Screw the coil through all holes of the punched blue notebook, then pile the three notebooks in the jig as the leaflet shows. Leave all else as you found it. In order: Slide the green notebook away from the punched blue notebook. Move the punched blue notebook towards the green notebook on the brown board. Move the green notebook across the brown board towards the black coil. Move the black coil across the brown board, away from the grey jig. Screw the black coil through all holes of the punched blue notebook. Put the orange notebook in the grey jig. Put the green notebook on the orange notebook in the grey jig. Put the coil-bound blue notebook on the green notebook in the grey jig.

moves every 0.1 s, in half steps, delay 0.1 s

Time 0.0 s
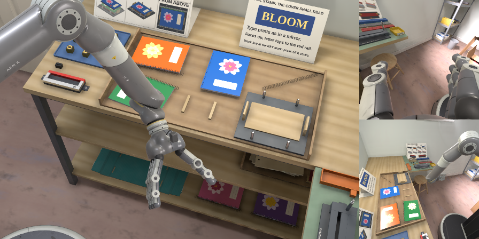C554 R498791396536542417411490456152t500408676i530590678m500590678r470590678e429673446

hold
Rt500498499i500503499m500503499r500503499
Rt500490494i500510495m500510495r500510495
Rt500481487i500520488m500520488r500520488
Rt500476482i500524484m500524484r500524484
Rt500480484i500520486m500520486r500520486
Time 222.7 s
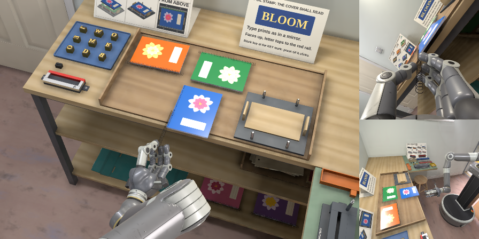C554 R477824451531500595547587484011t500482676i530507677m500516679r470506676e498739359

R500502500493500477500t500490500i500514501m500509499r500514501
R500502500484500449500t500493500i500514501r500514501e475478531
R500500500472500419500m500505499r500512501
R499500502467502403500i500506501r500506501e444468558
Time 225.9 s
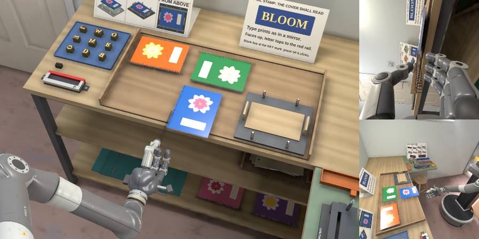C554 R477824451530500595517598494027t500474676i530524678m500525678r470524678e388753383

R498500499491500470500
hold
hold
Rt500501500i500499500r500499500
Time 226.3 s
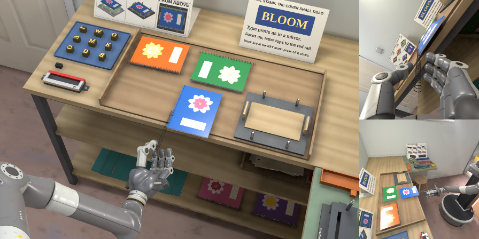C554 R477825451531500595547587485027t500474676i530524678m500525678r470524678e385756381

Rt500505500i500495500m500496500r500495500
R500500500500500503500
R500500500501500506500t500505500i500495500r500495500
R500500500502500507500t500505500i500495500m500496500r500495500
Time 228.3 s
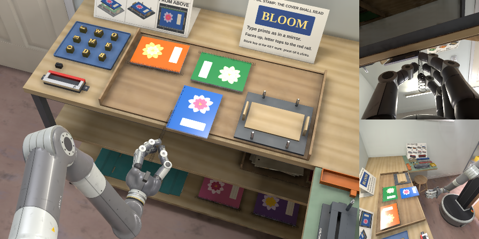C554 R477825451532500595413460529008t500487675i530506676m500518678r470507676e420733394

R500500500533498600500
R500500500533498600500
R503500500533498600500
R503500500534498601500
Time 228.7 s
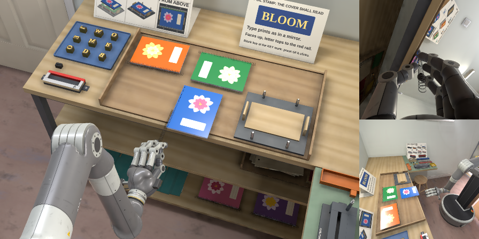C554 R477825451532500595468406510008t500487675i530506676m500518678r470507676e438728393

R500500500534498601500
R500502500533498600500
R500502500533498600500
R502502501533498600500e580504464
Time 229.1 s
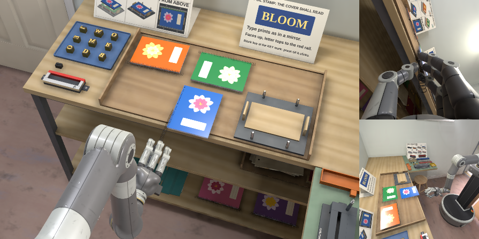C554 R477824452532499595543411485008t500487675i530506676m500518678r470507676e459726387

R502502501533496600500
R500502500534496601500e571512459
R500502497534498601500
R498502499533498600500
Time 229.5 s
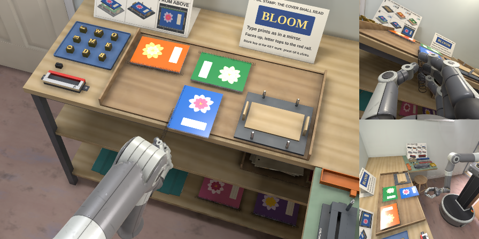C554 R477824452532500595591473469008t500487675i530506676m500518678r470507676e476728379

R500500500533498600500e564520449
R501502498533496600500e555522449
R498504499533498600500
R498504499533498597500e548534446
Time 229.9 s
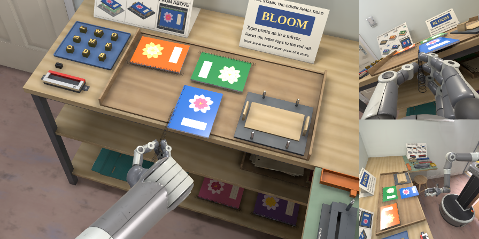C554 R477824452532500595581552473008t500487675i530506676m500518678r470507676e490733368

R500502500522498566500t500506498
R498502499509498525500
R498500499502498504500
hold
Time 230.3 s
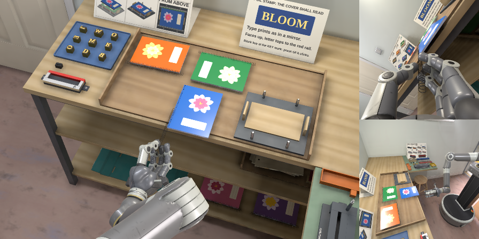C554 R477824452532500595546587485008t500487675i530506676m500518678r470507676e497739360

Rt500506498m500492498
Rt500502499m500497499
R500502500498500499500t500499500i500501500m500501500r500501500
R500500500498500496500t500498500i500502500m500502500r500502500
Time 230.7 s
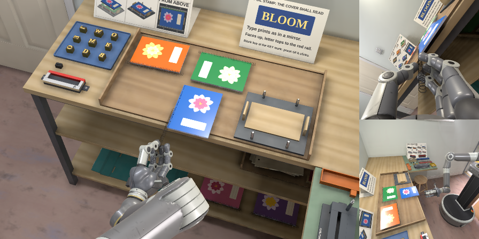C554 R477824452531500595546587485009t500486676i530506676m500519678r470507676e497739360

R500500500498500493500t500497500i500504500m500503500r500504500
R500500500496500486500t500496500i500505500m500504500r500505500
R500500500493500477500t500489500i500514501m500510500r500514501
R499500502484500449500i500514502m500506500r500514502e471482533
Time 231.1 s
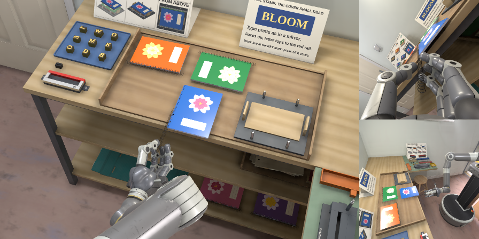C554 R478824452531500595554583482016t500483676i530510676m500522678r470511676e496738361

R500500500472500419500m500502500
R499500502467500403500i500506501m500498500r500506501e445466556
R500500500466500399500t500498500
R500500500466500399500i500502500
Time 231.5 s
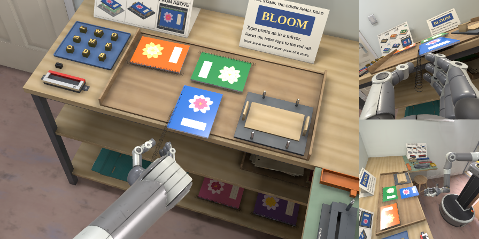C554 R477825452530500595591531471028t500474676i530523678m500526678r470523678e488732370

R500500500467502400500e432478551
R500500500468502398500
R497500500468500398500e426488546
R500498500467502400500
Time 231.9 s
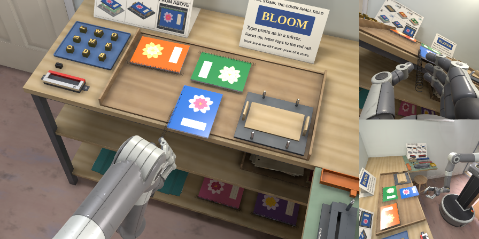C554 R478825452530500595583451474028t500473676i530524678m500525678r470524678e473727380

R500500500467502400500e419494538
R501502498467502400500
R500502500467502400500e412504530
R500502497467502400500
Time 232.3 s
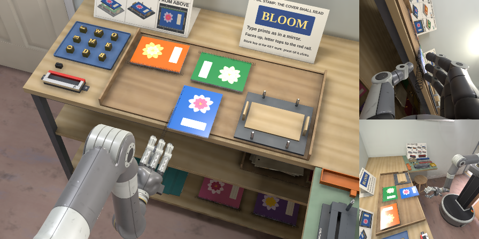C554 R478824452530500596523403493028t500473676i530525678m500525678r470524678e456726388

R498500499468502398500
R501500498468502398500e411518516
R501500498467502400500
R498502499467502400500
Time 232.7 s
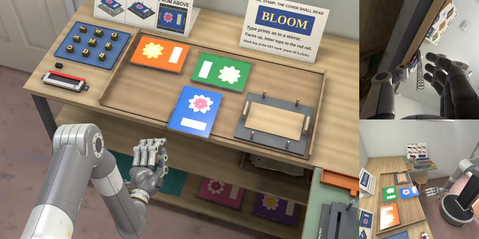C554 R478824452529500596448416516028t500473676i530525678m500525678r470524678e436728393

R500502500467502400500
R500500500470502400500
R501500498470502400500
R501502498467502400500
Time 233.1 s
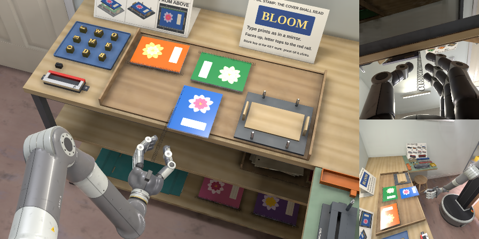C554 R478824452529500596406482528028t500473676i530525678m500525678r470524678e418734393

R500502497467502400500
R500502497468502398500
R501502498468500398500
R501500498468500398500
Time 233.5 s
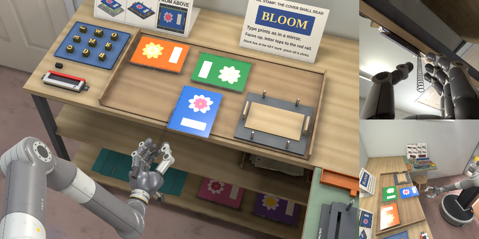C554 R478824452529500596423560523028t500473676i530525678m500525678r470524678e403742390

R500500497468502398500e452534480
R498500499470502400500
R501502498469500401500
R501500498469500401500
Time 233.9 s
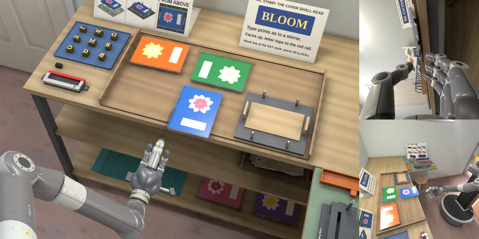C554 R478824452529500596489599503028t500473676i530525678m500525678r470524678e392751385

R500500500470502402500e469534475
R500500500479502433500
R500502500493500474500
hold
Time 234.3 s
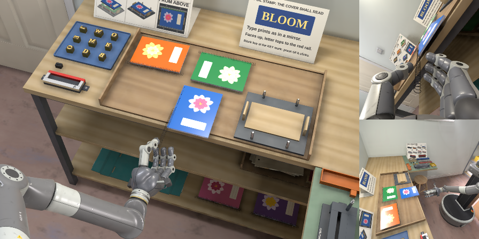C554 R478824452529500596546587486028t500473676i530525678m500525678r470524678e385758380

R500500500
Rt500502500i500498500m500497500r500499500
Rt500505500i500495500m500494500r500495500
hold
R500500500500500503500t500505500i500495500m500494500r500495500
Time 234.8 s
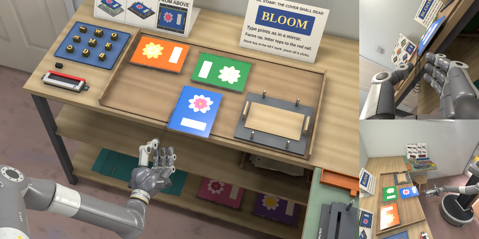C554 R478824452529500596547587486025t500475676i530523678m500523678r470523678e385759380

R500500500502500507500t500505500i500495500m500494500r500495500
R501500498504500514500t500505500i500495500m500494500r500495500
R500500500505500522500t500505500i500495500m500494500r500495500
R500500500514500547500t500505500i500495500m500494500r500495500
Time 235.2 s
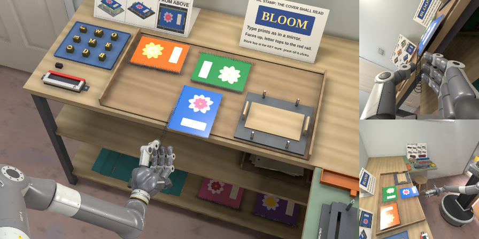C554 R478825452529500596542590487012t500480676i530517678m500516679r470517678e385758380

R500500500524500575500t500499500i500495500m500499499r500495500e528468522
R502500501529500592500t500499500i500495500r500495500
R502498501531500596500i500495500r500495500
R502500501530500598500t500502499i500499500m500498499r500500499
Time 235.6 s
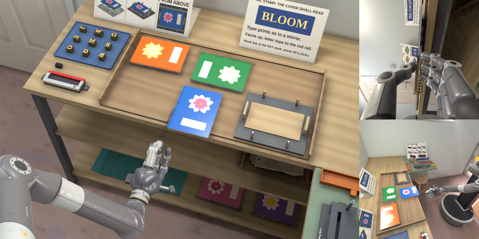C554 R478825452529500596491600503010t500481676i530512678m500515679r470511678e391752385

R502500501530500600500t500506498i500499499m500496499r500500499e550460524
R500500500532500602500t500509497i500498499m500494499r500499499
R500498500533498600500t500510496i500497498m500493498r500497499
R502498501533498600500e565462518
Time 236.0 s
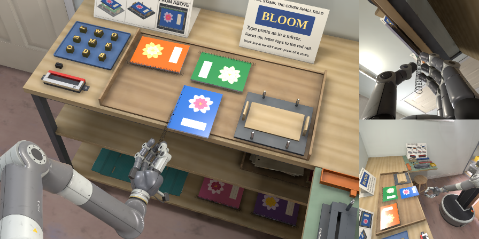C554 R478825452530500595425562523008t500483676i530509678m500514678r470510677e401744390

R502500501530498600500t500508497i500498499m500492497r500497499
R502500501530498600500
R500500500532500602500m500491497
R502500501532500602500
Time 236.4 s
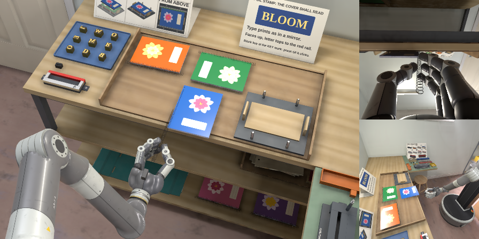C554 R478825452529500596405486529007t500484675i530507676m500515679r470507676e415736393

R502500501532498602500
R502500501532498602500
R502500501532498602500
R502500501533498600500
